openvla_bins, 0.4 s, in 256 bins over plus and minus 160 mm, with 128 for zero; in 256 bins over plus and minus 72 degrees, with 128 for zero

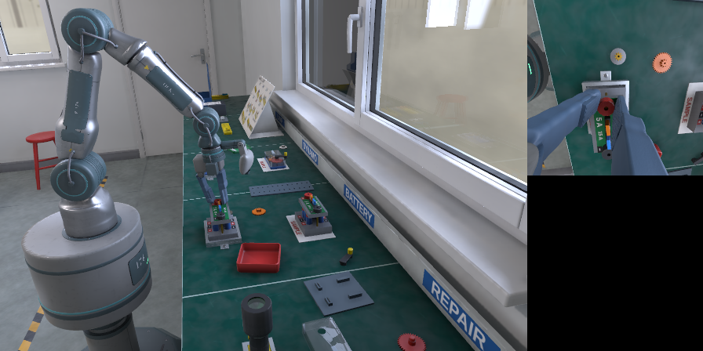R -128 73 1213, 14 92 38, 98 -8 -18, 24. Base. Camera 629, -5 -92 -39

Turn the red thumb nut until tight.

129 129 125 130 152 138 110 128 128 128
